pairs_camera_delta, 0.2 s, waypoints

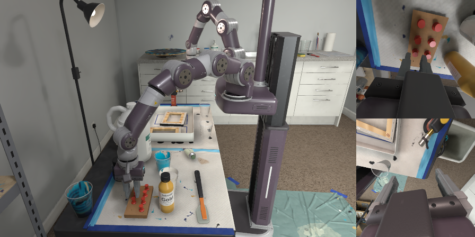R 92 -292 1660, 1 91 41, -38 -38 84, 94. L -163 268 848, 2 91 41, 100 0 -6, 25. Base. Camera 648, -2 -91 -41

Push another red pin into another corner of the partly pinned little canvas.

R: position x=+0 y=+0 z=+0 | L: position x=-1 y=+2 z=+0 rotation rx=-0.4 ry=-0.2 rz=+0.3 | base forward=+0 left=+0 turn_left=+0.0
